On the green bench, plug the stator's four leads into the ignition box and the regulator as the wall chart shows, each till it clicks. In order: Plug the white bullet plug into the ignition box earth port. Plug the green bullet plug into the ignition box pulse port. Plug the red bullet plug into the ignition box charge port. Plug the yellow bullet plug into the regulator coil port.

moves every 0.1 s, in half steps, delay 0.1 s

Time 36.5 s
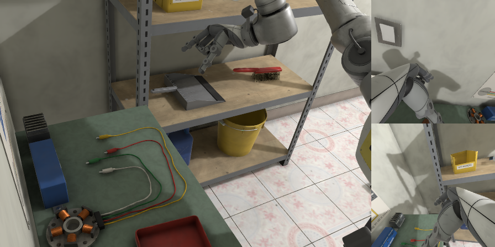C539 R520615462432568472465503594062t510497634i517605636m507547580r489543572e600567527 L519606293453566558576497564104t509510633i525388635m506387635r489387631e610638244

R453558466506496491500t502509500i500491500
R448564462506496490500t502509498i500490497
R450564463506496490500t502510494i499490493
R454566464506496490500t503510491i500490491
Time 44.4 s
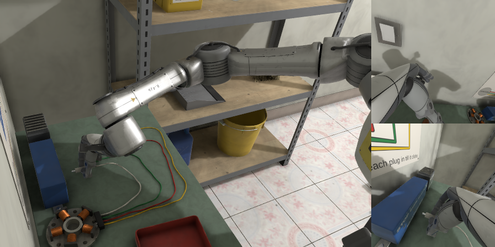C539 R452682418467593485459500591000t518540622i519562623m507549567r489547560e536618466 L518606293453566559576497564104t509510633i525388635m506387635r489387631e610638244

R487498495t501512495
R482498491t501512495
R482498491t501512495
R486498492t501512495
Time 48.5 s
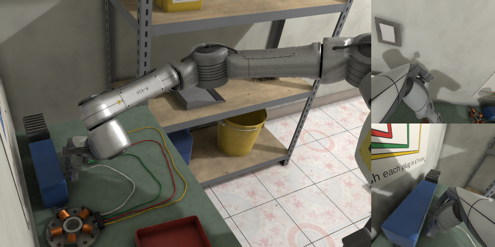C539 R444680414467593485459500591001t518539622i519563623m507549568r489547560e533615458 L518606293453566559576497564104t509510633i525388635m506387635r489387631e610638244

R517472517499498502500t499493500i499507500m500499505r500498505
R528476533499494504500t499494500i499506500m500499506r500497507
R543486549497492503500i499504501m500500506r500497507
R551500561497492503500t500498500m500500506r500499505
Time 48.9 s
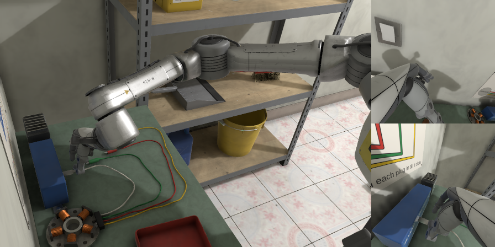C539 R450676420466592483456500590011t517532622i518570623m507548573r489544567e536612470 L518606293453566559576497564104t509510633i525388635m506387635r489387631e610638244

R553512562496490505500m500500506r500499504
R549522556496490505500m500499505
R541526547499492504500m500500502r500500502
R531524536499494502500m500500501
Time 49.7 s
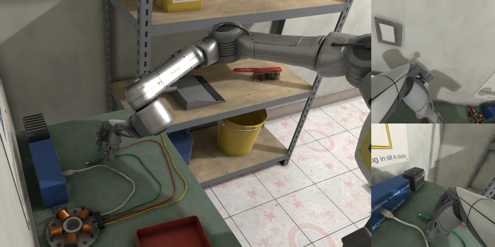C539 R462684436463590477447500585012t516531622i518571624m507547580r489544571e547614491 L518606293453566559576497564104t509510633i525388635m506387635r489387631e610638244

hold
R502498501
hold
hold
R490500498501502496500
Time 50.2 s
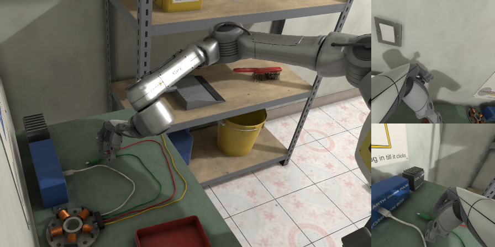C539 R463684436463590476447500585012t516531622i518571624m507547580r489544571e547614491 L518606293453566559576497564104t509510633i525388635m506387635r489387631e610638244

R478504495504504495500
R475518492505504493500
R478528495506506491500
R488526497505504493500
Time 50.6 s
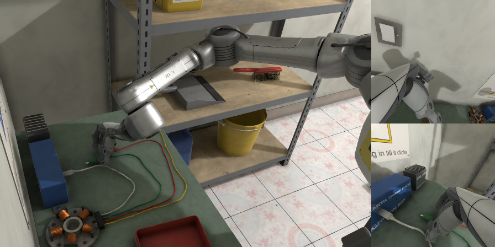C539 R458688435467592481450500586012t516531622i518571624m507547580r489544571e543616485 L518606293453566558576497564104t509510633i525388635m506387635r489387631e610638244

R496518499503504497500
R502510501
R503506499500500500500
hold
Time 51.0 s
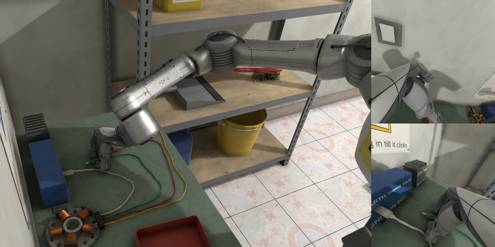C539 R457691435468593482451500587012t516531622i518571623m507547580r489544571e543617482 L518606293453566558576497564104t509510633i525388635m506387635r489387631e610638244

hold
Rt500501501i500499501
Rt501504501i501496501
hold
R502504501t501505500i501495500
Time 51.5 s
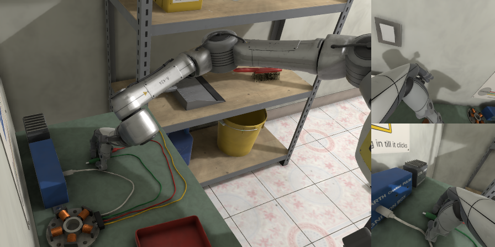C539 R457691435468593482451500587008t517533622i519568624m507547580r489544571e542617482 L518606293453566559576497564104t509510633i525388635m506387635r489387631e610638244

Rt501505500i500495500
Rt501505500i500495500
Rt501504500i500496500
Rt500499500i499500500
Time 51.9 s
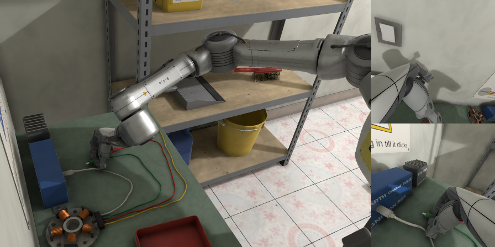C539 R457691435468593482451500587001t518538622i519564624m507547580r489544571e543617482 L518606293453566559576497564104t509510633i525388635m506387635r489387631e610638244

Rt501511496i502489495m500500499r500500499
Rt502522490i504479488m500500496r500500497
Rt503529485i506473482
Rt503528486m500500497r500500497
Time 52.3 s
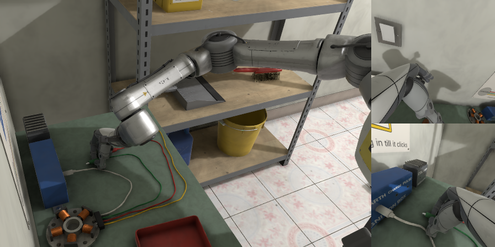C539 R457691435469593482451500587000t518540621i520561622m507547576r489544569e543617482 L518606293453566559576497564104t509510633i525388635m506387635r489387631e610638244

Rt503527486i505475483m500500497r500500497
Rt503527487m500500497r500500497
Rt503527487m500500497r500500497
R502500501t503527486m500500497r500501497
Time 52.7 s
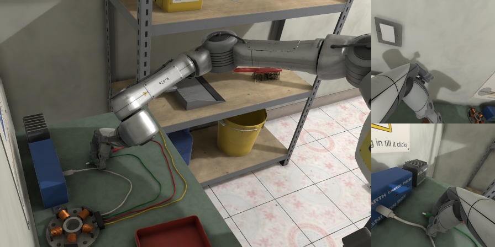C539 R457691435469593482451500587000t518540621i519561622m507547573r489544565e543617482 L518606293453566559576497564104t509510633i525388635m506387635r489387631e610638244

R502492501t503528486m500500497r500501497
R499480502500502500500t503528486m500500497r500501497
R493466506500504500500t503526488i505477485m500500497
R487456510500506500500t502521491i504481489m500501497r500501498
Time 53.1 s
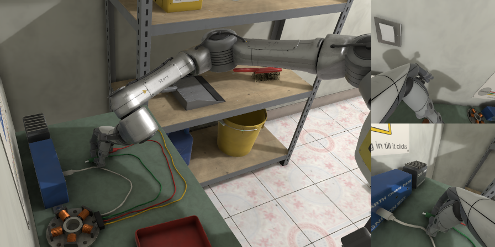C539 R456687435468593483452500588000t518541621i519561622m507547569r489545561e542615482 L518606293453566559576497564104t509510633i525388635m506387635r489387631e610638244

R471460514500506500500t501515494i502486493m500501497r500501498
R453468516500508500500t501512495i502488494m500501498
R453484509500508500500t501513495m500501500r500501499
R463498500500506500500t501516494i503485492
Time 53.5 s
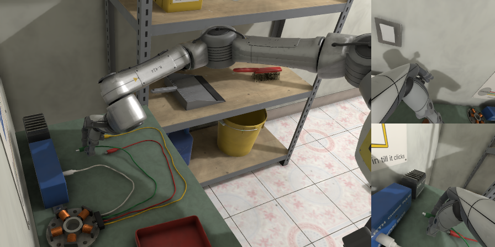C539 R448681438468593484457500590000t518540622i519561623m507549566r489546560e539612478 L518606293453566558576497564104t509510633i525388635m506387635r489387631e610638244

R475502497t502519492i504482490m500500501r500501500
R484500496501502503500t502522490i504480488
R491498494499502502500t502521490
R495500496t502515493i503486492m500500499
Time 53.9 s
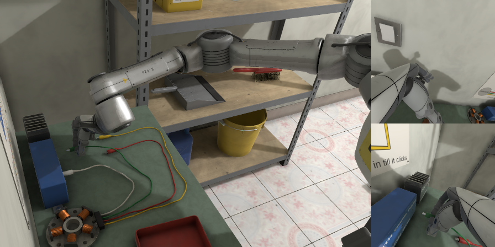C539 R443682437468593485459500591000t518541622i520561623m507549567r489547559e537613473 L518606293453566558576497564104t509510633i525388635m506387635r489387631e610638244

Rt501512495i502488494
Rt501513495m499500500
Rt501513495m500500501
hold
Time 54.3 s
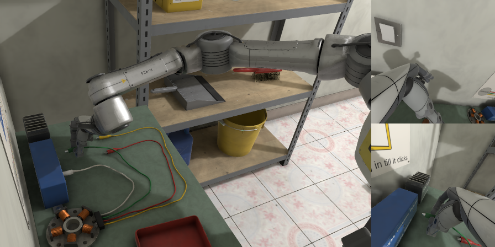C539 R443682437467593485459500591000t518540622i520561623m507549567r489547559e537613473 L518606293453566558576497564104t509510633i525388635m506387635r489387631e610638244

R500496500
R491496496
R481496493
R480498490
R485498494502502501500
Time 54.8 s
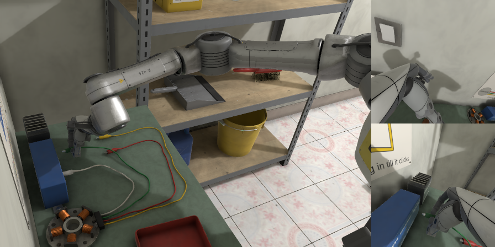C539 R440682436468593485459501591000t518540622i520561623m507549567r489547559e536613469 L518606293453566558576497564104t509510633i525388635m506387635r489387631e610638244

R490498494
R493496497
R494496498
R495496496
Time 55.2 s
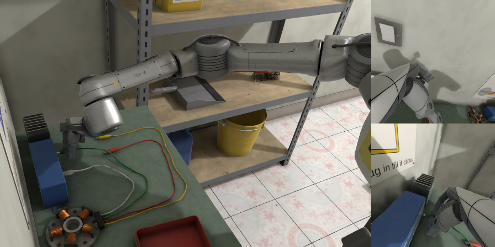C539 R437682435467593486460500591000t518540622i520561623m507549567r489547559e535613466 L518606293453566558576497564104t509510633i525388635m506387635r489387631e610638244

R495498496
R495496496
R495496496t503516493i502485492
R495498496t503519492i503482490
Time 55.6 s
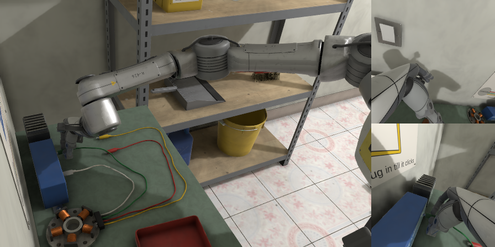C539 R436681434467593486460500591000t518540622i520561623m507549567r489547559e534613464 L518606293453566558576497564104t509510633i525388635m506387635r489387631e610638244

R493498495t503522490i503480488
R491498494t504525488i504478486
R491498496t504527486i505476484
R491498496t505529484i506475483
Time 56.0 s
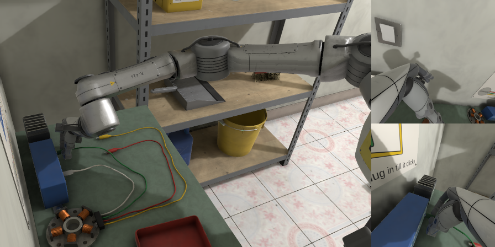C539 R435681433467594486460500591000t518540622i519561623m507549567r489547559e534613463 L519606293453566559576497564104t509510633i525388635m506387635r489387631e610638244

R490498494t505529484
R488498493t504529485
Rt504529485
R493496495t504528485
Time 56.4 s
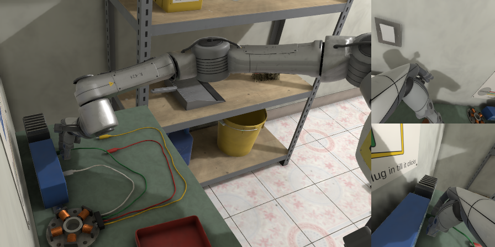C539 R434682433468594486460500591000t518540622i519560623m507549567r489547559e533613461 L518606293453566558576497564104t509510633i525388635m506387635r489387631e610638244

R493496495t504528485
Rt504528485
Rt504529485 L500500500
Rt504529485
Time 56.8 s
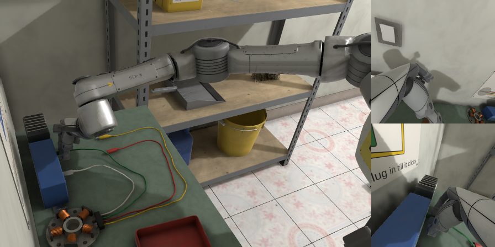C539 R434682433467593486460500592000t518540622i519560623m507549567r489547559e533613461 L518606293453566558576497564104t509510633i525388635m506387635r489387631e610638244

Rt504528485
R498496499t504528485
R504496501t504528485
R506496502t504528485
R506496502t504528485e503510499
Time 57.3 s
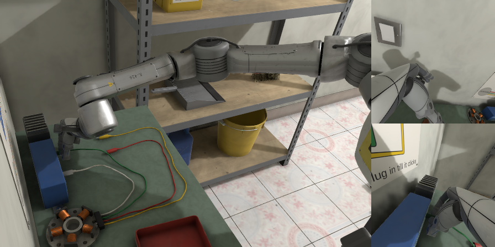C539 R434682433467593486459500591000t518540622i519560623m507549567r489547559e533613463 L518606293453566558576497564104t509510633i525388635m506387635r489387631e610638244

Rt504528485e503510497
Rt503526487i505477485
Rt502522490i504481488
Rt503524488i505478486
Rt502520491i504482489
Rt501507498i501493497
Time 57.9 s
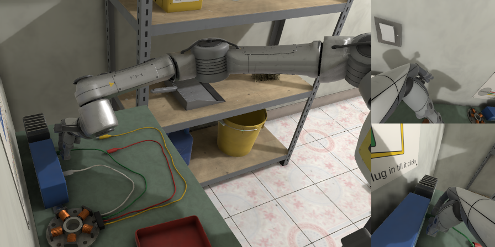C539 R434682433467593486459500591000t518540622i519560623m507549567r489547559e534614463 L518606293453566558576497564104t509510633i525388635m506387635r489387631e610638244

R502496501t500499500i500501500
hold
R502496501t500499499
R504490501i500500499
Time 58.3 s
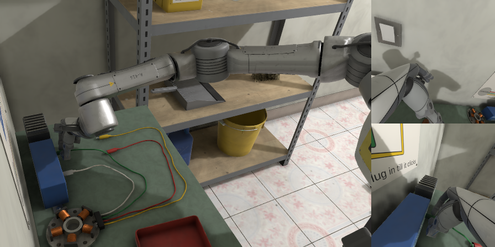C539 R434681433467593486460500591001t518538622i519562623m507549567r489547559e534614463 L518606293453566558576497564104t509510633i525388635m506387635r489387631e610638244

R507482503t500498500i500503500
R520474508t499494500i499507500m500499504r500498503
R536474512497498501500t499493501i499508501m500498507r500498505
R556480522497496503500t499495500m500498508r500499506
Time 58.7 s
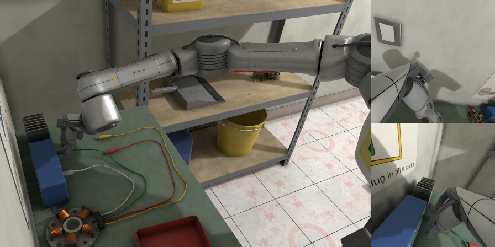C539 R438677434467593485459500591008t517533622i518568623m507548571r489545562e535612469 L518606293453566559576497564104t509510633i525388635m506387635r489387631e610638244

R572488529499494504500m500499507r500499506
R582500533499494504500t500499500m499500505r500499506
R584508532497494503500m499501504
R584516532497494501500r500499503
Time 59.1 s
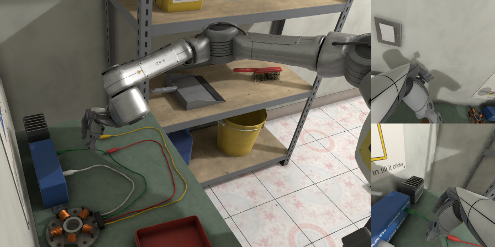C539 R455676440464591482455500589011t516531622i518571624m506547579r489544570e544610487 L518606293453566559576497564104t509510633i525388635m506387635r489387631e610638244

R581522530497494501500
R569524526497494501500
R558522521497496501500
R542518515499496502500
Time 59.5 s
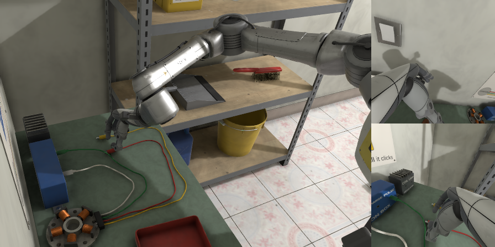C539 R469681446463591480452500588012t516531622i518571624m506547580r489543571e552610499 L518606293453566559576497564104t509510633i525388635m506387635r489387631e610638244

R529514509499496502500
R519508507
R513506505
hold
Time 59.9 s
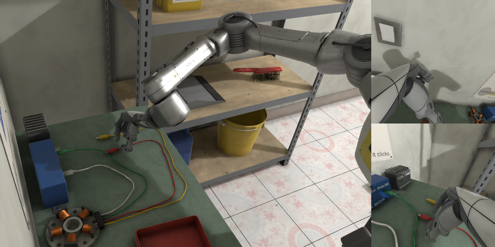C539 R474684447462590479451500587012t516531622i518571624m506547580r489543571e555611502 L518606293453566559576497564104t509510633i525388635m506387635r489387631e610638244

hold
R502498501499500502500
hold
hold
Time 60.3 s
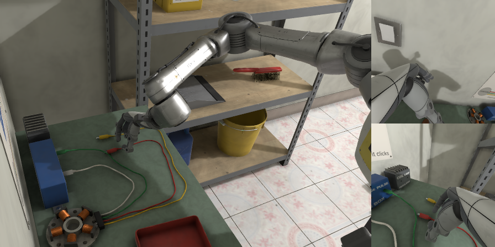C539 R474684447462590478450500587012t516531622i518571624m506547580r489543571e555611502 L518606293453566558576497564104t509510633i525388635m506387635r489387631e610638244

R490500498501500496500
R478504495503500493500
R476516495505498493500
R481528494505498493500
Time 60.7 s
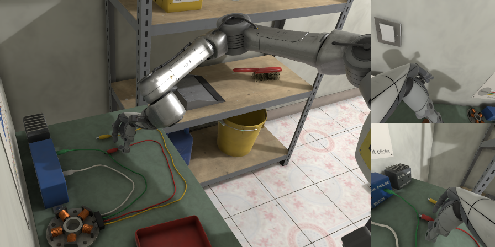C539 R470686447465592480450500587012t516531622i518571624m506547580r489543571e553612499 L518606293453566558576497564104t509510633i525388635m506387635r489387631e610638244

R488526497505498493500
R496518499504500495500
R501510498501500498500
R502506501
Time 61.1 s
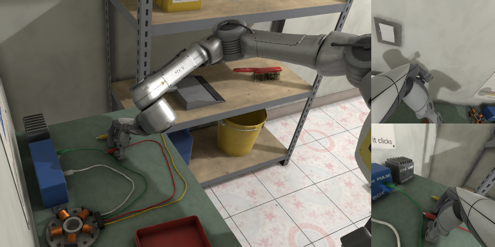C539 R468691446469593482450500586011t516531622i518571624m506547580r489543571e551614496 L518606293453566558576497564104t509510633i525388635m506387635r489387631e610638244

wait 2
Rt500499500
Ri499500500
Rt500501500i499499500
Rt501504501i500496501
hold
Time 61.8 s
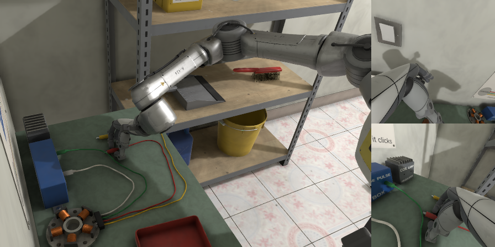C539 R468691447469593482449500586010t517532622i518570623m506547580r489543571e551614496 L518606293453566559576497564104t509510633i525388635m506387635r489387631e610638244

Rt501504500i501495500
R503504499t501505500i501495500
Rt501505500i500495500
Rt501504500i500495500
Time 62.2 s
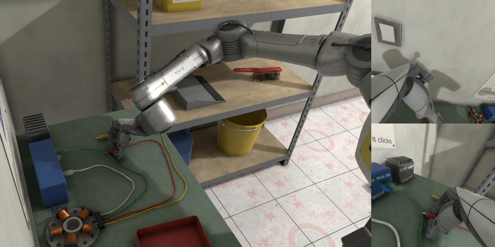C539 R468691447469593482449500586002t518538622i519564624m506547580r489543571e551614496 L518606293453566559576497564104t509510633i525388635m506387635r489387631e610638244

Rt501505500i500495500
Rt501505498i501495498
Rt502516493i503485491m500500497r500500497
Rt503526487i505476484
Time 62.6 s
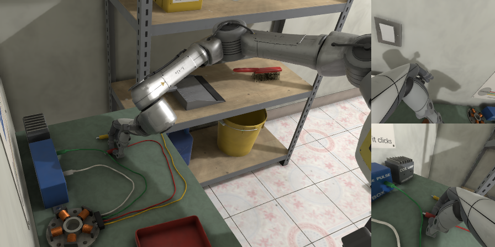C539 R468691447469593482449500586000t518540622i519562623m506547579r489543570e551614496 L518606293453566558576497564104t509510633i525388635m506387635r489387631e610638244

Rt503528486i505474483m500500497r500500497
Rt503527487m500500497r500500497
Rt503527487m500500497r500500497
Rt503527486m500500497r500500497
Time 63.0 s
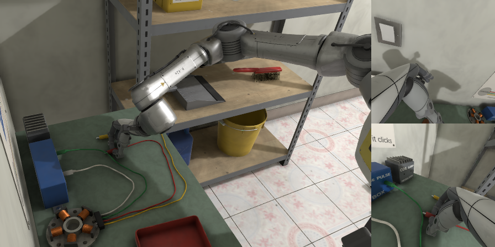C539 R468691447469593482449500586000t518541621i520561622m506547575r489543566e551614496 L518606293453566558576497564104t509510633i525388635m506387635r489387631e610638244

Rt503527486m500500497r500501497
Rt503527486m500500497r500501497
R502498501t503527487m500500497r500501497
R501490498t503527487m500500497r500501498
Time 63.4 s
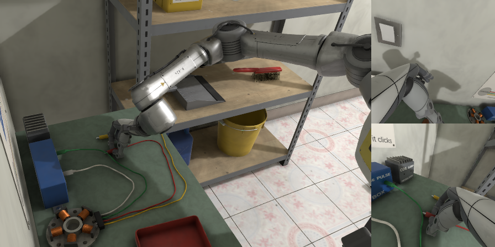C539 R468691447469593482449500586000t518541621i520562622m507547571r489545562e551614496 L518606293453566558576497564104t509510633i525388635m506387635r489387631e610638244

R498480495t503525488i505477486m500500497r500501498
R490466487500502500500t502520491i504481490m500501497r500501498
R479460477500506500500t501514494i503486493
R466464461498508499500t500511495i502489494m500501498r500501499
